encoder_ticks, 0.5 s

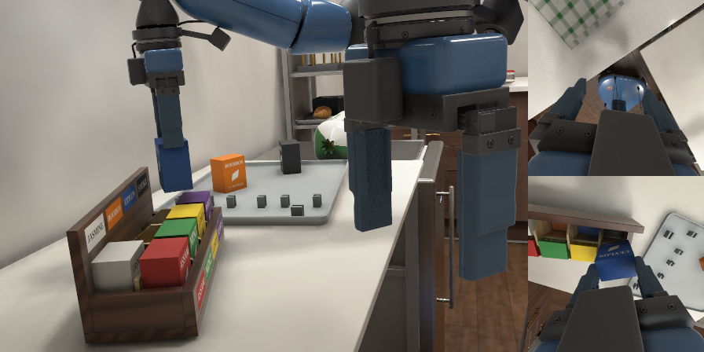R joints 13 32 80 -1 -112 -6, 598 -342 180, 0 -1 -100, -14 -99 1, 61. L joints -7 24 91 0 -115 7, 562 156 165, 0 0 -100, 0 -100 0, 94. Torso joints 841. Base. Camera 787 418 287, -39 -89 -23, -91 42 -8
2200,2415,2958,2038,772,1981,61,1967,2322,3081,2047,742,2128,94,841,0,0,2048

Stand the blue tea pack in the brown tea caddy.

2127,2498,2789,2044,855,2263,59,1966,2321,3082,2047,741,2129,94,841,0,0,2048
